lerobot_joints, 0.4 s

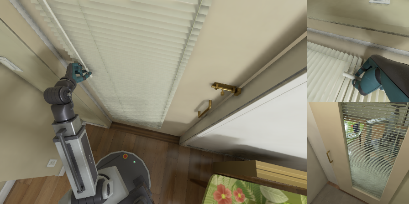R joints 23 133 40 -12 -67 -62, 550 -281 1185, 22 -84 -50, 97 25 -1, 0, tips 15 38 121, 16 58 121, 7 32 70, -8 29 65, -17 31 56. Torso joints 446. Camera 9 -308 1787, 33 -26 -91, -54 -84 5
{"j1.pos": 22.8, "j2.pos": 132.6, "j3.pos": 39.9, "j4.pos": -11.6, "j5.pos": -67.1, "j6.pos": -62.1, "grip.pos": 0, "thumb_x.pos": 15.1, "thumb_y.pos": 38.0, "thumb_z.pos": 121.4, "index_x.pos": 16.3, "index_y.pos": 58.4, "index_z.pos": 121.5, "middle_x.pos": 7.2, "middle_y.pos": 32.1, "middle_z.pos": 70.2, "ring_x.pos": -8.0, "ring_y.pos": 28.8, "ring_z.pos": 64.6, "little_x.pos": -16.9, "little_y.pos": 31.1, "little_z.pos": 56.3, "t1.pos": 446.0}

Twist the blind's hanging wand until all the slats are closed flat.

{"j1.pos": 17.4, "j2.pos": 131.3, "j3.pos": 53.7, "j4.pos": -27.3, "j5.pos": -69.8, "j6.pos": -49.3, "grip.pos": 0, "thumb_x.pos": 22.3, "thumb_y.pos": 77.9, "thumb_z.pos": 94.8, "index_x.pos": 25.3, "index_y.pos": 18.6, "index_z.pos": 98.5, "middle_x.pos": 7.2, "middle_y.pos": 32.0, "middle_z.pos": 70.2, "ring_x.pos": -8.1, "ring_y.pos": 29.1, "ring_z.pos": 63.5, "little_x.pos": -16.6, "little_y.pos": 31.1, "little_z.pos": 57.0, "t1.pos": 446.0}
